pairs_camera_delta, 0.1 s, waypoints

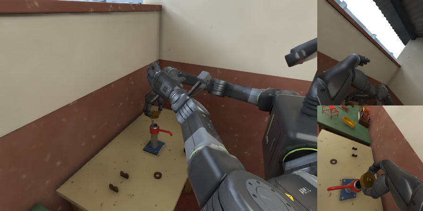R -25 42 927, -3 87 49, -84 25 -49, 44, tips 16 16 124, 24 75 125, 6 75 125, -10 42 56, -22 42 51. L 36 -120 641, 17 -46 87, 90 43 5, 96, tips 15 12 123, 21 -106 124, 4 -106 125, -13 -107 122, -28 -104 102. Base. Camera 724, 2 -87 -49

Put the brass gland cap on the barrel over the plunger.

R: position x=-9 y=+12 z=-1 rotation rx=+0.3 ry=+0.4 rz=-0.1 grip=-14 thumb thumb_x=+1 thumb_y=+27 thumb_z=-6 index index_x=-2 index_y=-14 index_z=-3 middle middle_x=+0 middle_y=-13 middle_z=-4 ring ring_x=+0 ring_y=+0 ring_z=+0 little little_x=+0 little_y=+0 little_z=+0 | L: position x=+0 y=+0 z=+0 rotation rx=-0.1 ry=-0.1 rz=+0.0 | base forward=+0 left=+0 turn_left=+0.0
